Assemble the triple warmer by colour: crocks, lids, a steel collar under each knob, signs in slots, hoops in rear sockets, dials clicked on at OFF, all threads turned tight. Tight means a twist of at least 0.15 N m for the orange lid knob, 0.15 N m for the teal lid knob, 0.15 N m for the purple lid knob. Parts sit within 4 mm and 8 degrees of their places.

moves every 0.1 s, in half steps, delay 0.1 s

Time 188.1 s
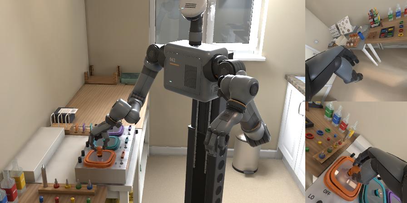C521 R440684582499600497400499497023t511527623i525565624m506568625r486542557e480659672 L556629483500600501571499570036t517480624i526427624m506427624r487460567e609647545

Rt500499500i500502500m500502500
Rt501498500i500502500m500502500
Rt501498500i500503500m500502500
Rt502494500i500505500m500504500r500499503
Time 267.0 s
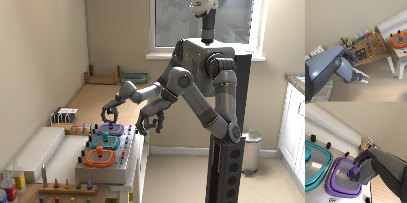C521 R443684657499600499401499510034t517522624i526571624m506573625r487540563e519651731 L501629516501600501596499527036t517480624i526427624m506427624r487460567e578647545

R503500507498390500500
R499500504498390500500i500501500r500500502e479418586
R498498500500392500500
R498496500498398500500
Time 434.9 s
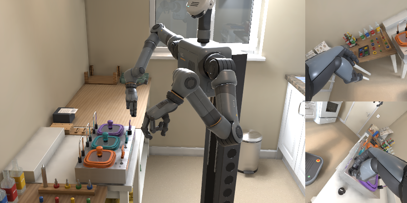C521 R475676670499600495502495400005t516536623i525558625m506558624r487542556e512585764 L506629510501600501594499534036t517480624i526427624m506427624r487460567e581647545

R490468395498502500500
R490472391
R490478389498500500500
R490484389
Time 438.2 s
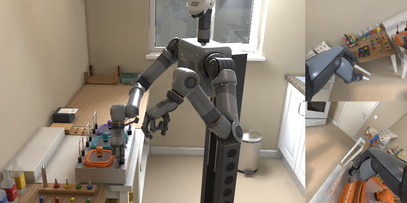C521 R466694574500599487500487401005t516537623i525558625m506558624r486543556e486642690 L507628511500600501594500534036t517480624i526427624m506427624r487460567e581647545

R500540500
R498536500
R498524500
R500512500 L495504491
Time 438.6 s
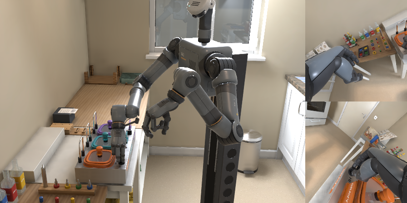C521 R466694574501599488500488401005t516537623i525558625m506558624r486543556e486642690 L506629510500600501594499534036t517480624i526427624m506427624r487460567e581647545

R500502500
R500496502 L496500497
hold
R500496500
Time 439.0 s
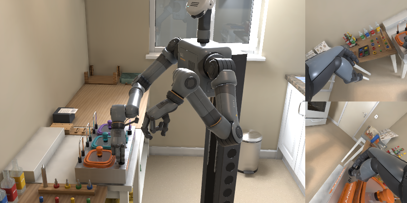C521 R466694574501599489500489401005t516537623i525558625m506558624r486543556e486642690 L506629510501600501594499534036t517480624i526427624m506427624r487460567e581647544

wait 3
R500498500t503522491i499488496m500489495
Rt500501500i500499500m500499500
R500500500t500499500i500501500m500501500
Rt500499500i500501500m500501500
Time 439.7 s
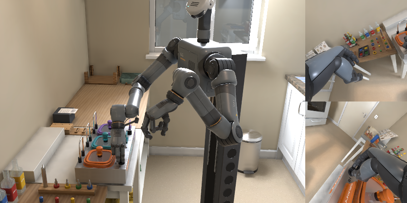C521 R466693574501599489500489401008t516535623i525560625m506559625r486543556e486642690 L506629510501600501594499534036t517480624i526427624m506427624r487460567e581647544

Rt500499499i500502499m500502499
Rt500498499i500503499m500502499
Rt500494500i501506500m500506500r500498504
Ri500504500m500505500r500499505
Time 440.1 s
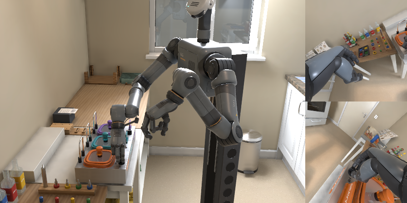C521 R466693574501599489500489401012t516532623i525562624m506561624r486543556e486642690 L506629510501600501594499534036t517480624i526427624m506427624r487460567e581647545

Rt500497501m500503500r500499505
Rr500499506
R502500502r500499505
Rr500499504
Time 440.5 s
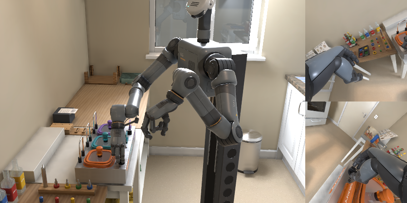C521 R466694574501599489500489401020t516528624i525565624m506565624r487541564e486642690 L506629510501600501594499534036t517480624i526427624m506427624r487460567e581647545

Rr500499503
hold
Rr500500501
hold
R500490500
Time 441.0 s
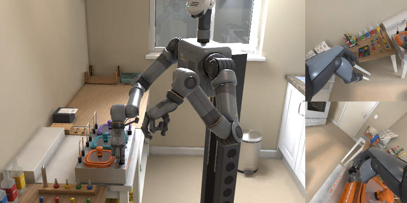C521 R466694574501599489500489401020t516528624i525565624m506565624r487540567e486642690 L506629510501600501594499534036t517480624i526427624m506427624r487460567e581647545

R500470502
R500448514500506500500t500494500i501506500m500506500
R499430532500514500500t500491500i501509500m500510500
R500428557502522498500
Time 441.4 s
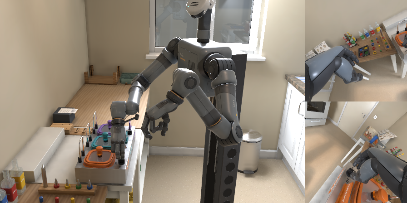C521 R467683578501599489495489401029t516524624i526570624m506570624r487540567e485641695 L506629510501600501594499534036t517480624i526427624m506427624r487460567e581647545

R499440577502532498500
R499458587502536498500
R498470591502538498500
R499480589502538498500
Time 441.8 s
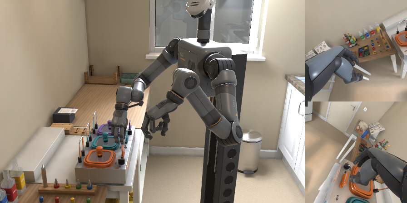C521 R466673596499599489470490405038t516520624i526574624m506575624r487540567e490643711 L506629510501600501594499534036t517480624i526427624m506427624r487460567e581647545

R499486589502538498500e536508570
R499492589502538498500
R498496591503540496500
R500498591505540497500
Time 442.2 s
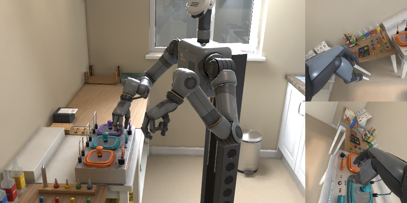C521 R466671613498599490447491416038t516520624i526574624m506575624r487540567e499645726 L506629510501600501594499534036t517480624i526427624m506427624r487460567e580647544

R501500589504538499500
R499504589504538499500
R498508591502538498500
R498512591502538498500
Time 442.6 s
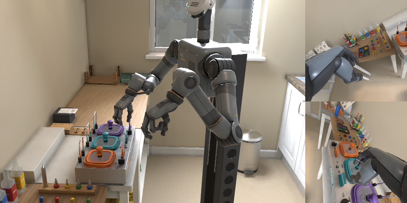C521 R465671635497600492423493437038t516520624i526574624m506575624r487540567e511645739 L506629510501600501594499534036t517480624i526427624m506427624r487460567e580647544

R498516591502538498500
R499518589504538499500
R499522589504540499500
R498524591504540499500e561478538
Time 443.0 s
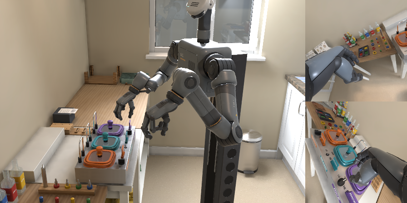C521 R465674654497600494408495462038t516520624i526574624m506575624r487540567e525642749 L506629510501600501594499534036t517480624i526427624m506427624r487460567e580647544

R498530591503538496500
R498538591502538498500
R498546591504538499500
R497554587504538499500
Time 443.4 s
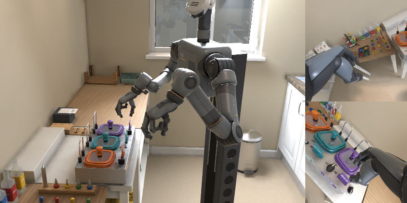C521 R465681671497600496401497486038t516520624i526574624m506575624r487540567e539637755 L506629510501600501594499534036t517480624i526427624m506427624r487460567e581647545

R498568581502534498500 L500500500
R498578564502528498500e541502498
R500582542502520500500e524510491
R501570522502510500500e514514488
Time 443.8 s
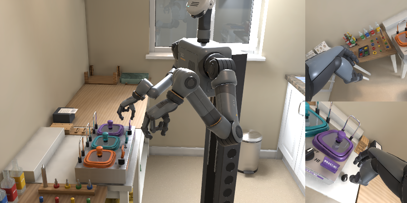C521 R464696687498600498400499510038t516520624i526574624m506575624r487540567e548638754 L506629510501600501594499534036t517480624i526427624m506427624r487460567e581647545

R500548510
R500524502
hold
hold
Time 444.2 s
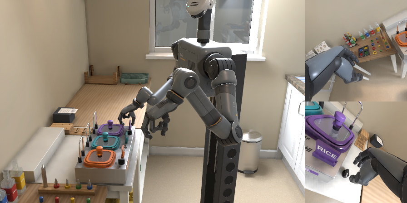C521 R464705689498600498401499512038t516520624i526574624m506575624r487540567e549639753 L506629510501600501594499534036t517480624i526427624m506427624r487460567e581647545

hold
hold
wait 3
R500516498
R500532498
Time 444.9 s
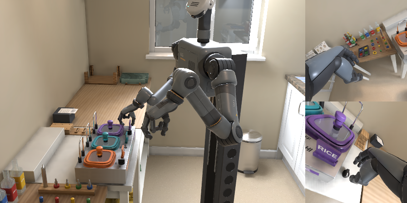C521 R464707689498600498401499512038t516520624i526574624m506575624r487540567e549640752 L506629510501600501594499534036t517480624i526427624m506427624r487460567e581647545

R500542498
R500542498498502500500t501504500i500498500m500498500
R500532500t501506500i500496500m500496500
R500520500500500500500i500496500m500496500
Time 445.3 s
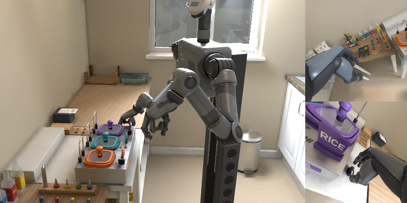C521 R464714688498600498401499513034t517522624i526573624m506573624r487540567e550643749 L506629510501600501594499534036t517480624i526427624m506427624r487460567e581647545

R500510500t500505500i500496500m500496500
Ri500496500m500496500
Ri500496500m500496500
Rt500503499i500499500m500499500
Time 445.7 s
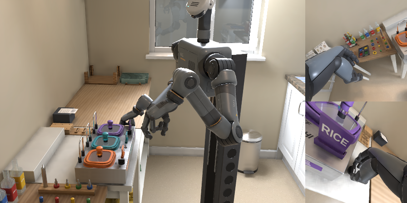C521 R464716688498600498401499513026t517526624i526569625m506568624r487540567e550643749 L506629510501600501594499534036t517480624i526427624m506427624r487460567e581647545

Rt501511497i500496499m500497499r500500497
Rt502518495i499492498m500494498
R500496500t503522493i499488497m500492497r500500497
R500480500t505532486i498480493m500487494r500500497
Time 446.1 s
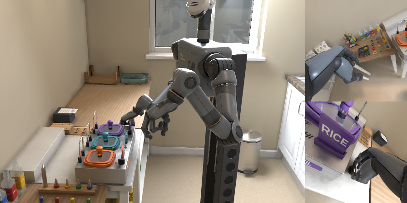C521 R464715688498600498401499513019t516531622i526571625m506563622r487540564e550643749 L506629510501600501594499534036t517480624i526427624m506427624r487460567e581647545

R500460502t506535483i498475491m500488494r500500497e496484516
R500446500t507535483i498470490m500489495r500500497e493480519
R500438498500496500500i497467489m500494498r500500497e495480519
R501422492500490500500t509532484i497465488m500496499e490472525
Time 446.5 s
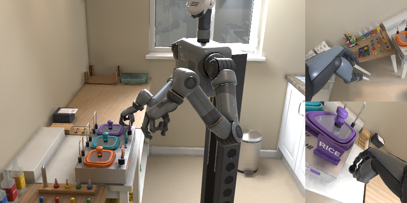C521 R464705688498600498401499512009t514537621i526574625m506551617r487540560e549639753 L506629510501600501594499534036t517480624i526427624m506427624r487460567e581647545

R500406484500482500500t510533483i497463487m500496499r500501497e481464532
R502412474500472500500t510532484i497464487m500497499
R503428466500464500500t510530486i497471491m500499500
R499442464500460500500t509527489i498473492m500501501r500501499
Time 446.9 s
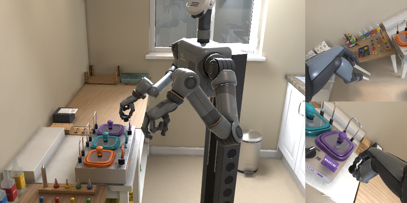C521 R465685682498600498401498488009t515536622i526574626m506549618r487541558e544632759 L506629510501600501594499534036t517480624i526427624m506427624r487460567e581647544

R499456465500462500500t509523491i498475493m500503502
R500472476500472500500t508520492i498476493m500504502r500501499
R500484484500482500500t507516494i498477494m500504502r500501499
R502490486500486500500t505514496i498478495m500504502e517528484
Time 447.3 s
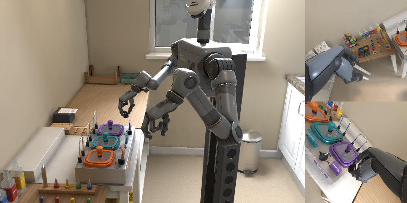C521 R465679677498600498404498470012t518535622i526574626m506553620r486543557e538626762 L506629510501600501594499534036t517480624i526427624m506427624r487460567e581647544

R502492488500488498500i498478494e554574453
R502490486498488500500t503516495i498476494e582608411
R502490484500486500500i498479494e594620373
R503490482500482500500e584610343
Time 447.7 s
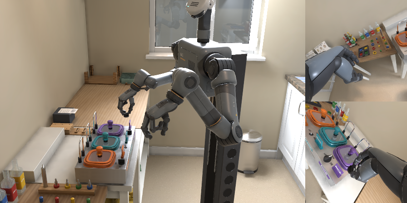C521 R465677675499600498408498460015t518531624i526571626m506555621r486543556e554647745 L506629510501600501594499534036t517480624i526427624m506427624r487460567e581647544

R502486476500474500500e556584341
R502484470500470500500t504519493e524554368
R501484468502466500500t504520493e494532416
R501484468502462500500e473518466
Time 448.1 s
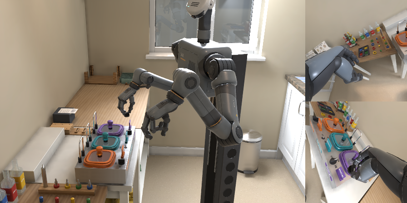C521 R465674669499600498418498443015t518531623i526571626m506556621r486543556e560660717 L506629510501600501594499534036t517480624i526427624m506427624r487460567e581647544

R501484468500460500500t504522492i498479493m500499499e460510498
R501486468500462500500t504523492i498478493m500498499
R501488466500462500500
R501490464500460500500t505525491i498477493m500498499
